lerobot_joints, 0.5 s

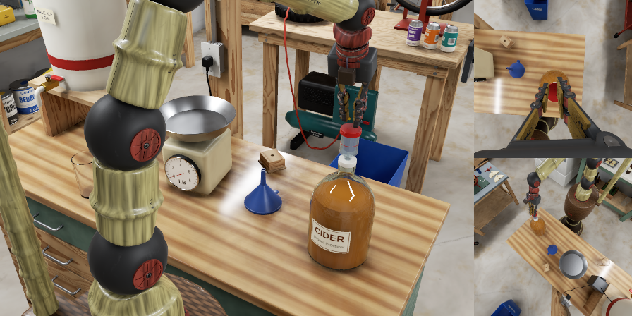R joints 17 8 9 98 9 49 153, 624 -144 411, 30 3 -95, 10 -99 0, 17. Torso joints 336. Base. Camera -379 -494 974, 70 46 -55, 54 -84 -2
{"j1.pos": 16.8, "j2.pos": 7.6, "j3.pos": 8.7, "j4.pos": 98.0, "j5.pos": 8.6, "j6.pos": 49.5, "j7.pos": 152.6, "grip.pos": 13, "t1.pos": 335.8, "forward.pos": 0.0, "left.pos": 0.0, "turn_left.pos": 0.0}

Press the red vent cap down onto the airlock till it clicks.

{"j1.pos": 21.8, "j2.pos": -3.7, "j3.pos": 14.6, "j4.pos": 110.1, "j5.pos": 31.6, "j6.pos": 30.8, "j7.pos": 128.8, "grip.pos": 48, "t1.pos": 335.9, "forward.pos": 0.0, "left.pos": -0.1, "turn_left.pos": 0.0}
